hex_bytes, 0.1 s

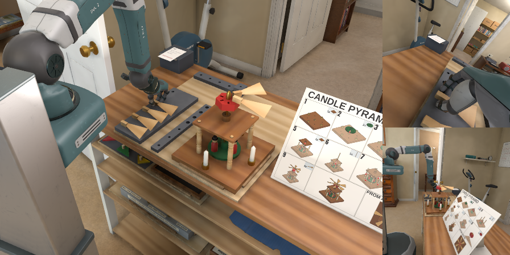R -141 801 1151, -16 97 19, 64 -4 76, 22, tips 15 28 125, 24 65 126, 6 65 125. Base. Camera 843, 0 63 78, 100 1 0

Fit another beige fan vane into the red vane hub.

800800800800800800E0E800800800800800800800800800800800800
